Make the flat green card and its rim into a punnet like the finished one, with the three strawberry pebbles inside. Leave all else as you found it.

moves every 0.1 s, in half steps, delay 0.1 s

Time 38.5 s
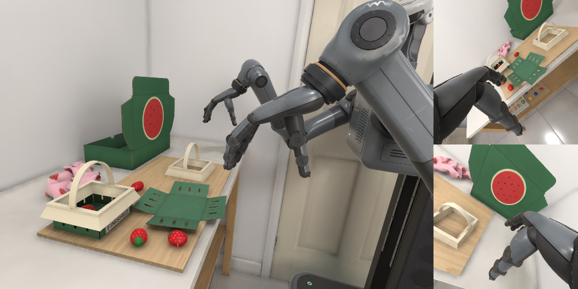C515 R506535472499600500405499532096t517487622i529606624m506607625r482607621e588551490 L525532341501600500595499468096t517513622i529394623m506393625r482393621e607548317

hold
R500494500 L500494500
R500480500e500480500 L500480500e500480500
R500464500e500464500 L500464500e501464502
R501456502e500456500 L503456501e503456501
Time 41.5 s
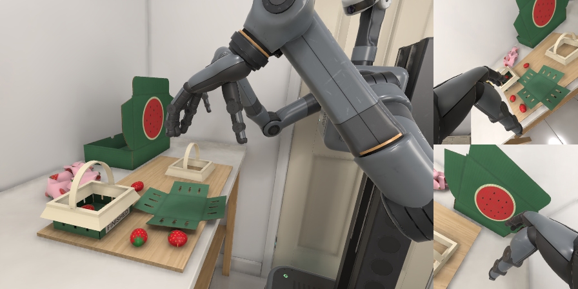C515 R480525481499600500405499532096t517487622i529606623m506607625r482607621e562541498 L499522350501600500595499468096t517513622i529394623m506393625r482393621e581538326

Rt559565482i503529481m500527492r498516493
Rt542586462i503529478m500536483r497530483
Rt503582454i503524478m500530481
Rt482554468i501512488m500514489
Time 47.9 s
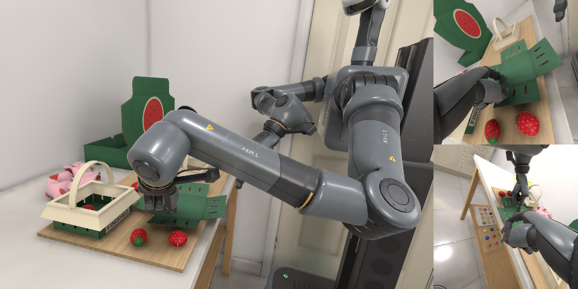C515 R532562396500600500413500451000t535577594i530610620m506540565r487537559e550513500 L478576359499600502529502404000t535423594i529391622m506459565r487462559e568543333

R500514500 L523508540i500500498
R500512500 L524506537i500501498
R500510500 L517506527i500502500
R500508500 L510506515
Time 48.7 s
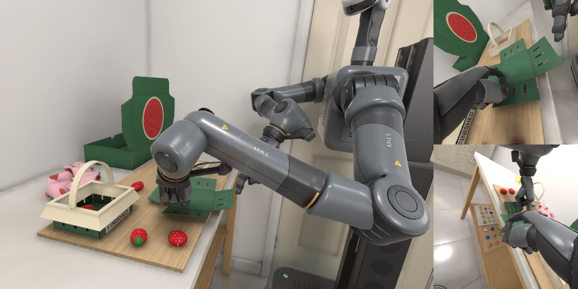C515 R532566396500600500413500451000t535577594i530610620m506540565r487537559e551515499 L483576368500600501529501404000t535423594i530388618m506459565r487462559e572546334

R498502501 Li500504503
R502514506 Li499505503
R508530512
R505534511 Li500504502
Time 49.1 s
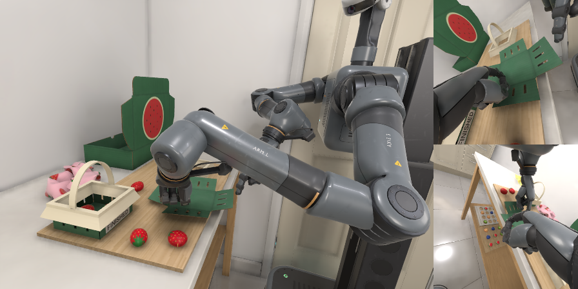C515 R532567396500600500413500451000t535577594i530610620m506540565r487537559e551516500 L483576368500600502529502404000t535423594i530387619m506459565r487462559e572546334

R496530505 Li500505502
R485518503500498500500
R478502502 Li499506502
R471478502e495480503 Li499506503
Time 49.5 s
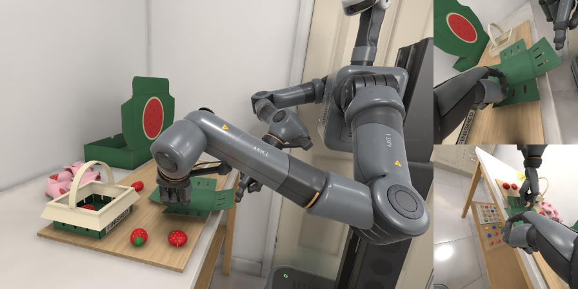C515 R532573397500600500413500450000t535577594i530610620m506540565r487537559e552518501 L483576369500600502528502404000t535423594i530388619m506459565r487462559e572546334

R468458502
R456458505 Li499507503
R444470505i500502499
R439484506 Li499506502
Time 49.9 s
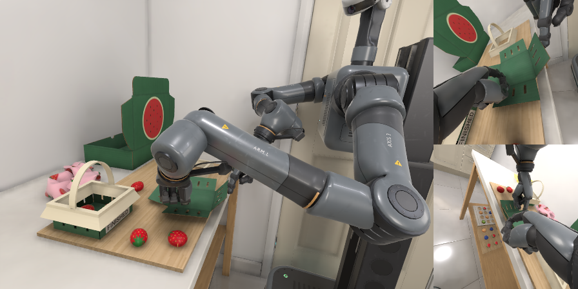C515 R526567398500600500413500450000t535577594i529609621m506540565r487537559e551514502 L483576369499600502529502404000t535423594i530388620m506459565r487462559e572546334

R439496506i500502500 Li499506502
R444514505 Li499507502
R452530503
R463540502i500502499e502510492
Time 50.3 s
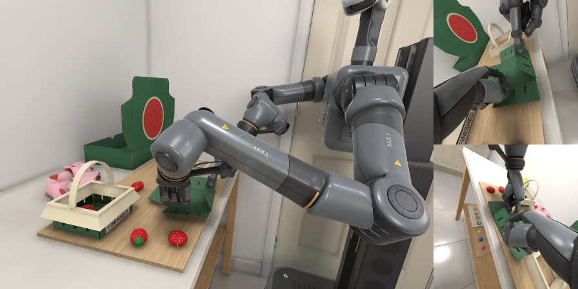C515 R512565400500600500413500450000t535577594i530610621m506540565r487537559e550513502 L483576369499600502529502404000t535423594i530389620m506459565r487462559e572546334

R475538502i500501499e502512492
R487526501i500501499e501510494
R496510500e500502500 Li499507503
R504474502
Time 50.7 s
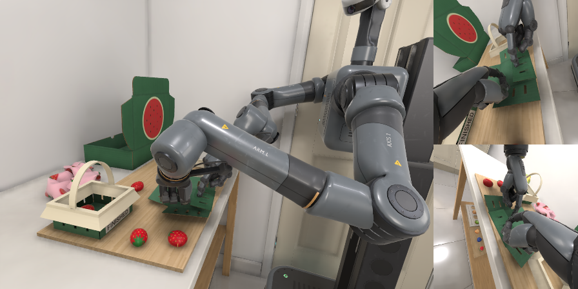C515 R507573400500600500413500450000t535577594i530611620m506540565r487537559e551515501 L483576369499600502528502404000t535423594i530389620m506459565r487462559e572546334

R505446508
R478440521500492500500i500499500
R442450533500482500500i500499501 L502506499
R414474532500478500500 L502492499i499507502
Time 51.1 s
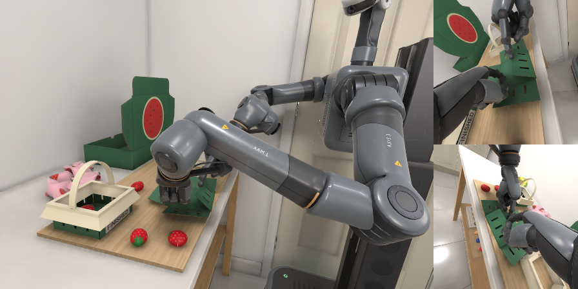C515 R506564402500600499414500448000t535577594i530611620m506540565r487537559e550511504 L483576369499600502529502404000t535423594i530389621m506459565r487462559e572546334

R398496526499478498500e495482489 L506480498
R395512511499478498500i500499500e494486466 L531480497497498499500i500505501
R396518501500480500500 L558490494497494499500i500497499
R407530496501484502500 L564502492i501494498
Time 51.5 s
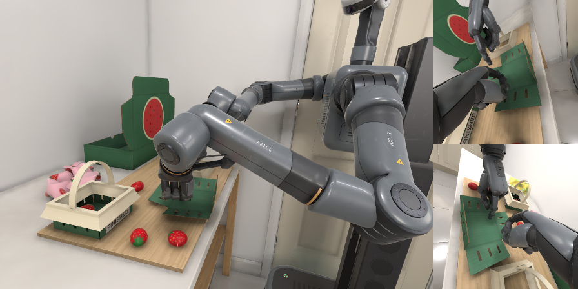C515 R488561408501600499423501436000t535577594i530611621m506540565r487537559e549507502 L485573369500600500529500404000t535423594i529396623m506459565r487462559e575545332

R420538495499486503500e504508414 L549510495500496500500
R453548497e505504437 L527520497
R483546499e504504469 L507522500
R507530500e497496499 L500514500
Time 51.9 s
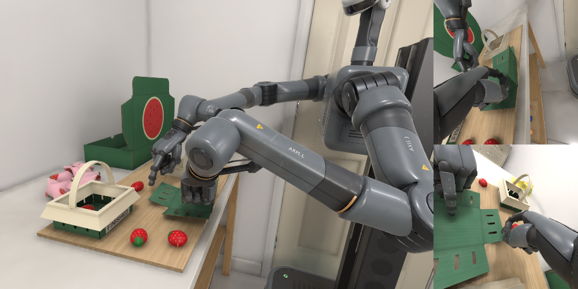C515 R469568407501600500431500428000t535577594i530610621m506540565r487537559e549508486 L496574367500600500532500405000t535423594i529391621m506459565r487462559e586547332

R521508499e493486519
R526480500
R529460498
R544460495 Li500502501
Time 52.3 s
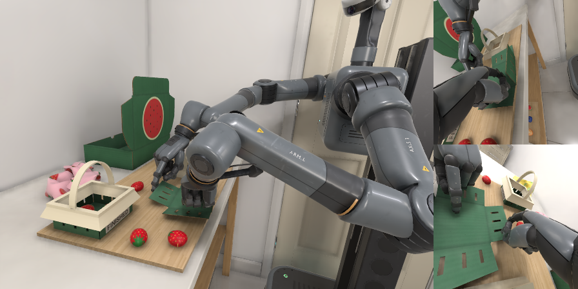C515 R472571407500600500431500428000t535577594i530611620m506540565r487537559e549505489 L497576367500600501532501405000t535423594i530389620m506459565r487462559e586548332

R555470493i500498501
R558484494
R556498495 Li500503501
R553516497i500498501e501496523
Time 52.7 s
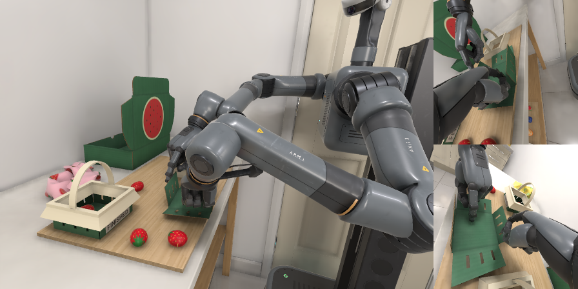C515 R481564406500600499431499428000t535577594i530611620m506540565r487537559e548500498 L497576367500600501532501405000t535423594i530389620m506459565r487462559e586548332

R547532496
R536540496
R522540498i500499500 Li500503502
R512528500
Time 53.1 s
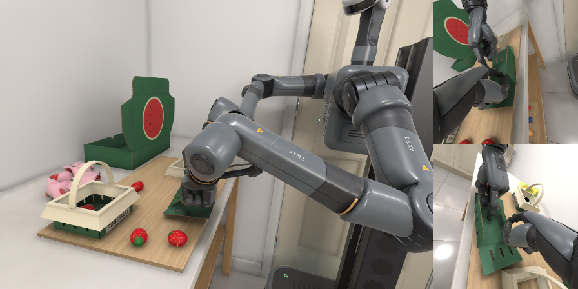C515 R493569405500600499431500428000t535577594i529609621m506540565r487537559e549501502 L497576367500600501532501405000t535423594i530389620m506459565r487462559e586547332

R503508501 Li500504502
R496474505 Li500502501
R496448512
R512440530500504500500
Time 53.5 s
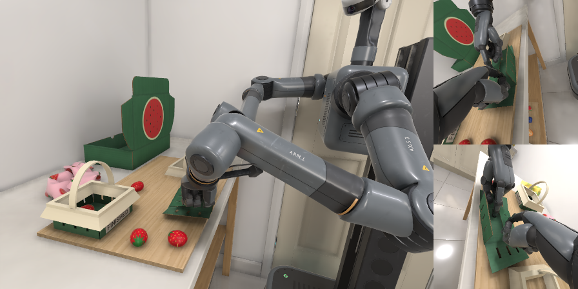C515 R494571405500600499431500428000t535577594i529609621m506540565r487537559e549502503 L497576367500600502532502405000t535423594i530389621m506459565r487462559e586547332

R534450552502508499500i500501500
R552472569500510500500 L499506503i500502500
R562498577500510500500
R558518579501510497500 Li500503501
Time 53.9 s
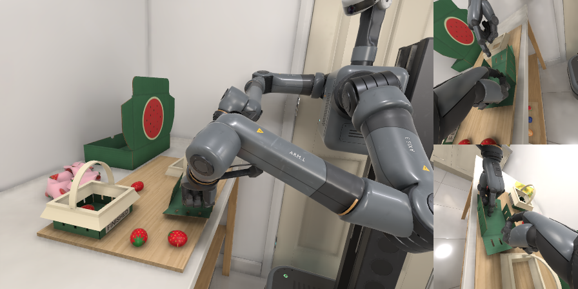C515 R501560415500600499427499431000t535577594i530610621m506540565r487537559e551497516 L497576367500600501532502405000t535423594i530388620m506459565r487462559e586547332

R545524573501508497500 Li499505501
R533524558502506499500
R522522541
R502498503500500500500 L499498506500500500500i499506502
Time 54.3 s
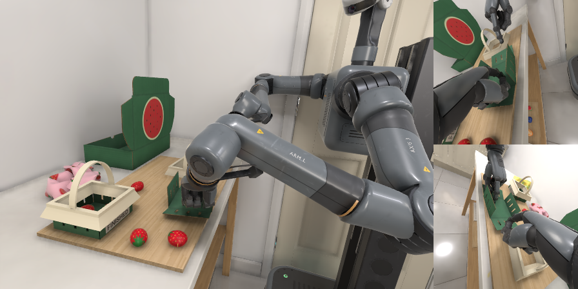C515 R510563426500600499424500435000t535577594i530610621m506540565r487537559e557499529 L497576366500600502532502405000t535422594i530387619m506459565r487462559e587547332

Li500504502
Li500504502
hold
Li500504502
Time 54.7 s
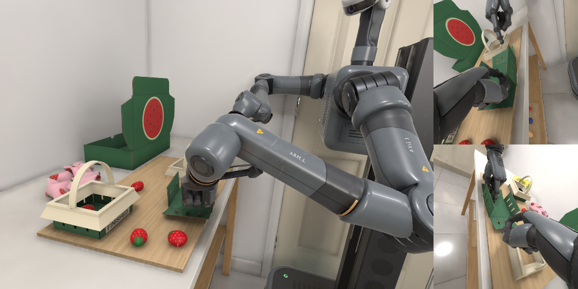C515 R510563427500600499424500435000t535577594i530610621m506540565r487537559e557499529 L497576367499600503532503405000t535422594i529392621m506459565r487462559e587548332

R502504503503502498500 L499502503497500499500
R510508508516510495500 L501506502i500502501
R517512508525518491500 L500510500
R519516504527520490500 L501510497i500501500
R516520502523516492500 Li500501500
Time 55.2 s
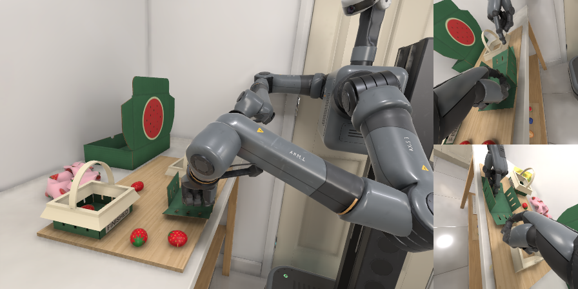C515 R513564429504599509420509441000t535577594i530610621m506540565r487537559e555497525 L497576367499600503533503405000t535422594i529392622m506459565r487462559e587548332

R509528499517512494500 Li500501500
R504528495509508496500 L499506503
R499516484 Li500501501
R495494477502498499500
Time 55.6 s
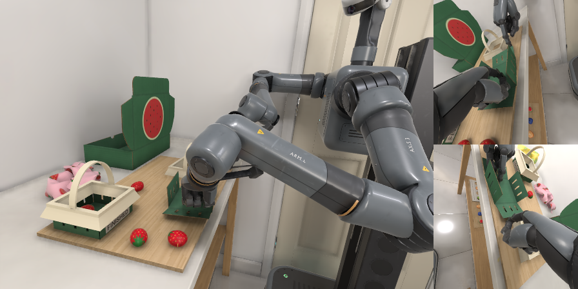C515 R515569429510597521415520451000t535577594i530610621m506540565r487537559e552496517 L497576367499600503533503405000t535422594i529391621m506459565r487462559e587548332

R491468475499494498500
R487456468496486498500e496476483
R473462462495476496500e495480477
R466474455494470494500
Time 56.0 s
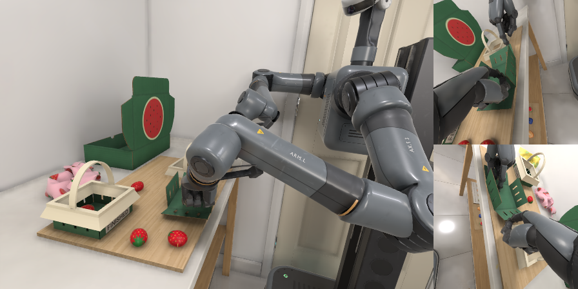C515 R514565424510597521417520447000t535577594i529608622m506540565r487537559e551494513 L497576367499600503533503406000t535422594i530390621m506459565r487462559e587548332

R462490453492468495500i500503498 Li500501500
R462506456492468495500
R464522459494472494500
R467532467494474494500
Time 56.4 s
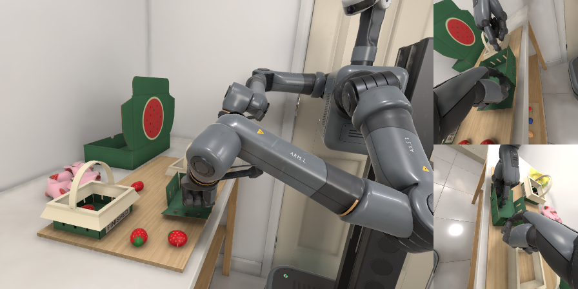C515 R506562414510598519433521429000t535577594i530610620m506540565r487537559e549495506 L497576367499600503533503406000t535422594i530390620m506459565r487462559e587548332

R470538476494474494500i500501500 Li500502501
R475534487495478496500i500500501 L498494497
R481522496498484497500 L499470487492502498500
R488510500499490498500 L498458468
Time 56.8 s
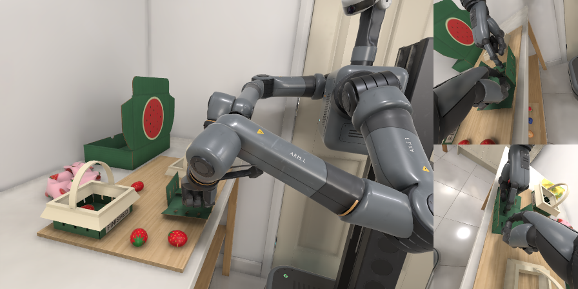C515 R499569408510598518448520417000t535577594i530611620m506540565r487537559e548502498 L497576367500600503533503405000t535422594i530390621m506459565r487462559e587548332

L497470437i500499500
Ri500500499 L497488414
Ri500499500 L497494411
L499496425
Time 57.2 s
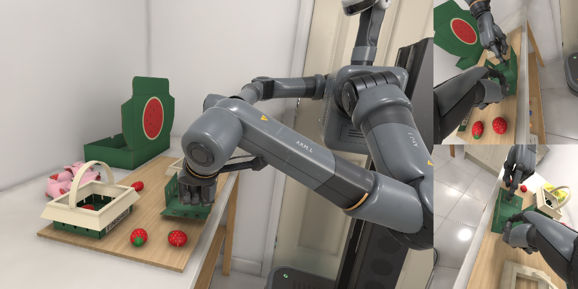C515 R498570408510598516452519414000t535577594i530612620m506540565r487537559e548503498 L496569355500600499532499405000t535422594i530390621m506459565r487462559e585544329

Ri500498501 L498498446
L497498466497500499500
Ri500497501 L498498482
L499500491
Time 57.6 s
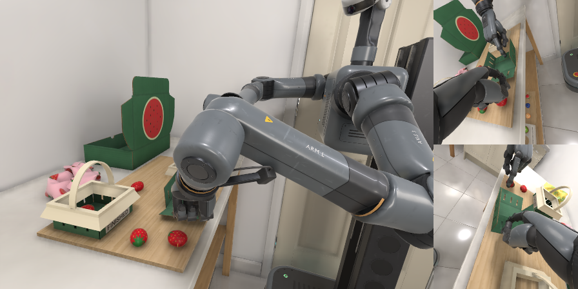C515 R498570408510598516452519414000t535577594i530612620m506540565r487537559e548503498 L496569342500600499532499405000t535422594i530390621m506459565r487462559e585542328

Ri500496501
hold
Ri500496502
Ri500496502
hold
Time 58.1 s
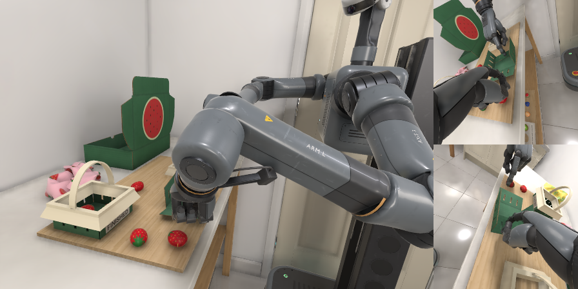C515 R498570408510598516452519414000t535577594i530611620m506540565r487537559e548503498 L496569341500600498532498405000t535422594i530390621m506459565r487462559e584541328

Ri500496502 L494512499502502499500
L488524496503502501500
Ri500496501 L488528496503502501500
Ri500497501 L494528502
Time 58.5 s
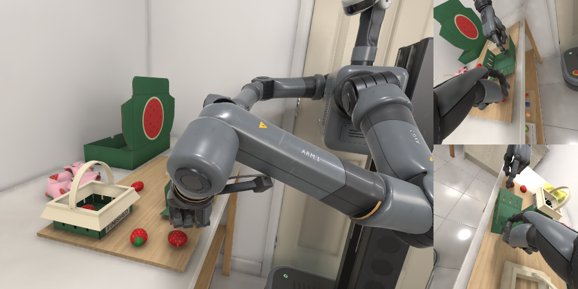C515 R498570408510598516452519414000t535577594i530610621m506540565r487537559e548503498 L495572341500600500531500405000t535422594i530390621m506459565r487462559e583542328

Ri500497501 L500518512
R500506504i500496501 L502504522
L501482528
L501462531
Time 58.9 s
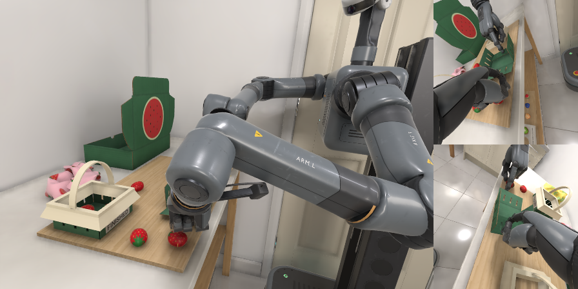C515 R498570408510598516452519414000t535577594i530610621m506540565r487537559e548503498 L495575343500600500530500405000t535422594i530390621m506459565r487462559e584543329

Ri500497501 L500458540i500498499
L498466552
L498480559
L496492560i500499499
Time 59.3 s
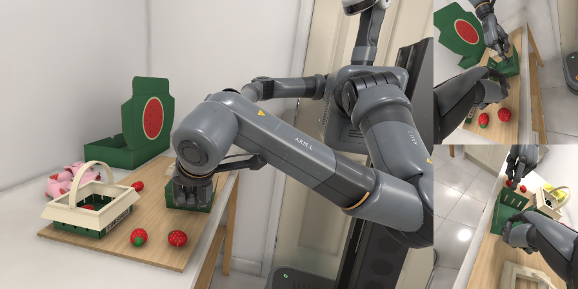C515 R498570408510598516452519414000t535577594i529609621m506540565r487537559e548503498 L495566353500600500530500405000t535422594i530390621m506459565r487462559e583542329

Ri500498501 L495510555
L497526550
Ri500499501 L496536538
L496538527
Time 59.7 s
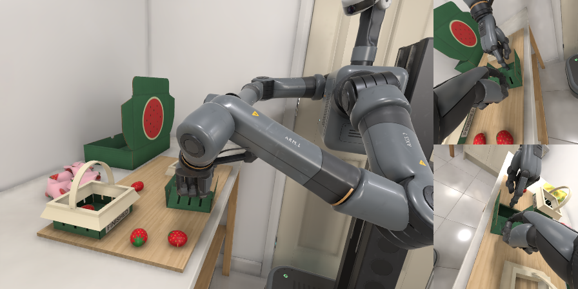C515 R498570408510598516452519414000t535577594i529609621m506540565r487537559e548503498 L494568364500600500530500405000t535422594i530390620m506459565r487462559e582544330

L495528515
Ri500499500 L496514505
R498484504i500499500 L498484497
R495454508504504500500i500499500e497468499 L498452489
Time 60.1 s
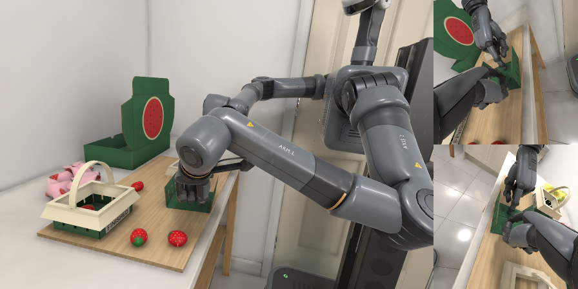C515 R498569408510598516452519414000t535577594i529609621m506540565r487537559e548503498 L493574368500600500530500405000t535422594i530389620m506459565r487462559e582546331

R501428516504506500500i500501500e499454517 L499434487i500501500e485480488
R516422528503506501500i500502499e501454535 L500430488500496500500e487494492
R542438535506514498500e507456548 L497444495500486500500e487494492
R569454536511524498500 L488458500500476500500
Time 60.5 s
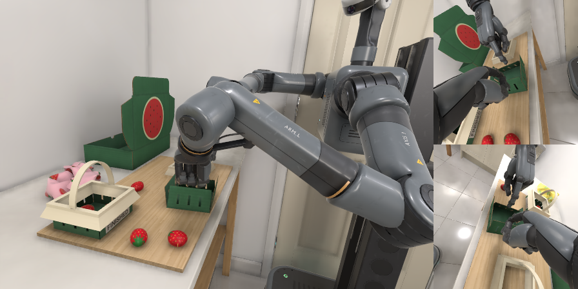C515 R500555412511598518448521417000t535577594i529609621m506540565r487537559e548496502 L493560365500600500533500406000t535422594i530390620m506459565r487462559e579543330

R588476533513530499500 L489476505500472500500
R597486528516532499500 L490484507500470500500
R598492527516534499500 L488488508500470500500
R596494526516534499500 L488490508500472500500
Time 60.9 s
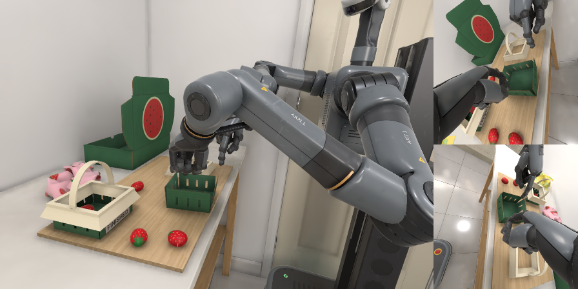C515 R519550419516596524432528433000t535577594i530610620m506540565r487537559e551486511 L490555366500600500552500415000t535422594i530390620m506459565r487462559e579542329

R595492525518534498500 L492494505500482500500
R593492523518534498500e505462490
R592494521517534496500
R591494522517532496500
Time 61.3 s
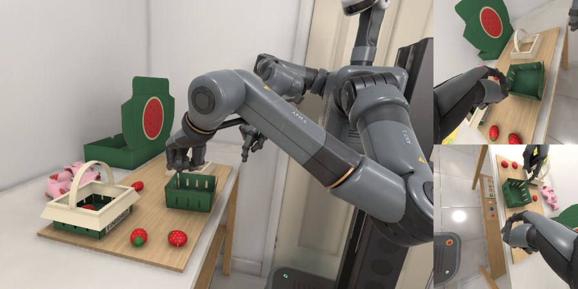C515 R539548425524592530418536456000t535577594i530610620m506540565r487537559e552479512 L489554367500600500561500421000t535422594i530390620m506459565r487462559e579542329

R581494519515528497500
R565496515513524499500
R540498510509516499500
R517500504
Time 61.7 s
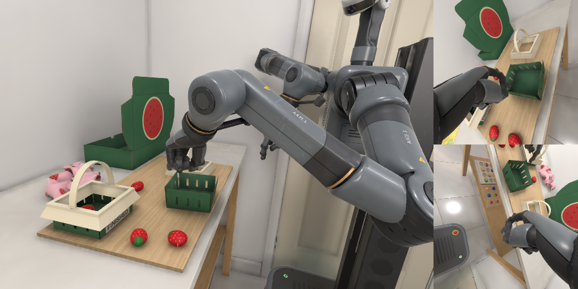C515 R555547429531589534411540477000t535577594i530610620m506540565r487537559e553474508 L489554367500600500561500421000t535422594i530390620m506459565r487462559e580542329

hold
hold
hold
Lt500504505i500500501m500501502
Lt498522519i500501502m500500519r500500501
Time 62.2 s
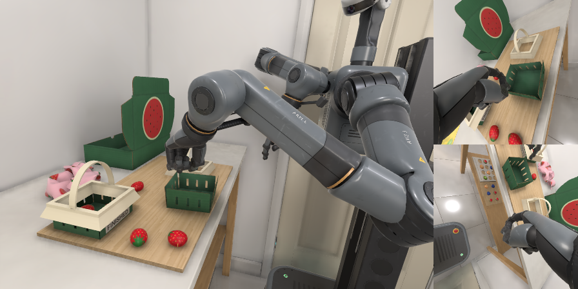C515 R556547429532589534411540478000t535577594i530610620m506540565r487537559e553474507 L489554367500600500561500421000t535423594i530390620m506459565r487462559e580542329

Lt491554531i500503503m500480548r500499503
Lt485576524i499506503m500451555r500499505
Lt486561511i500503502m500440539r500499505
Lt490541497m500457513r500498504
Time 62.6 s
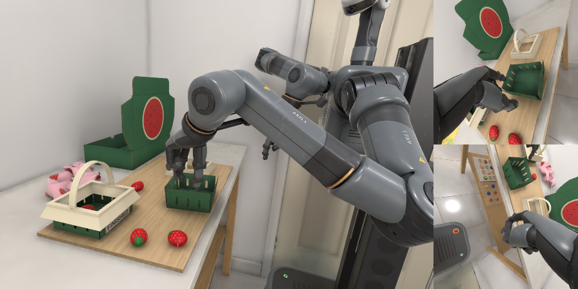C515 R556547429532589534411540478000t535577594i530610620m506540565r487537559e553474507 L489554367500600500561500421055t525483627i529394623m506430620r487462563e580542329

Lt495520495m500475500r500498503
Lm500488499
Lm500493499
L499500503t499493502i500502501m500502500
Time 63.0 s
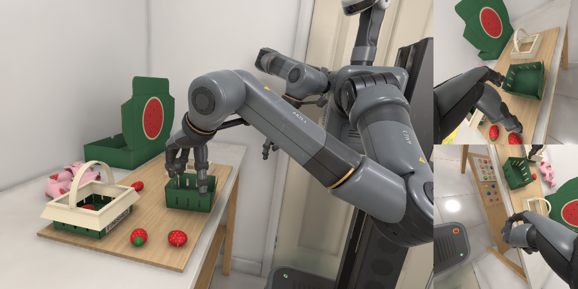C515 R556547429532589534411540478000t535577594i530610620m506540565r487537559e553474507 L489554367500600500561500421096t518512622i529395624m506394625r487460567e580542329

L484500515500494500500t499486502i499508501m500510500
L464502528500488500500t500483502i499511501m500512500
L445506543500482500500t500488500i499511500m500511500
L432506553500478500500t500492499i499509499m500511499
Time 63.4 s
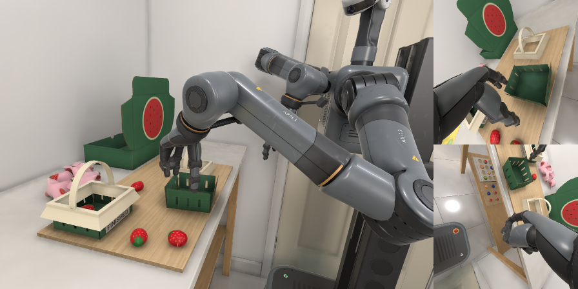C515 R556547429532589534411540478000t535577594i530610620m506540565r487537559e553474507 L483554371501600500566500425076t517497624i528405625m506404625r487460567e576542329

L430506557501476502500t500491500i499510500m500512500
L428506558499476503500t500494500i499511500m500512500
L429508560499476503500t500495500i500505500m500505500
L428512558501476502500i500504500m500504500
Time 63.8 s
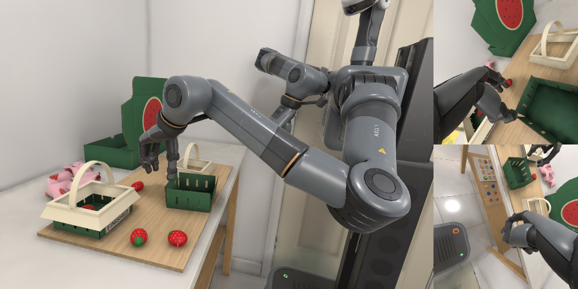C515 R556547429532589534411540478000t535577594i530610620m506540565r487537559e553474507 L470556382501600500576499435055t517489624i527417625m506417625r487460567e563540333

L432520556501480502500t500502500i500500499m500501500
L435526554499482503500t500494499i500505499m500505499r500500499
L449530543499486503500t500499500i500501500m500501500r500501500
L465526530501490502500t500493499i500504500m500504499r500500499
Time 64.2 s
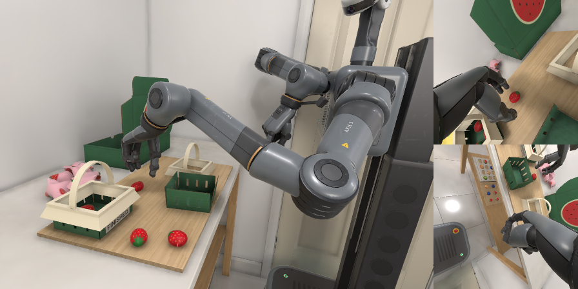C515 R556547429532589534411540478000t535577594i530610620m506540565r487537559e553474507 L454561395500600500586499449047t517485624i526422624m506422624r487460566e550540341

L480518517t500501500i500499500m500499500r500500501
L491508508i500499500
Lm500498501
hold
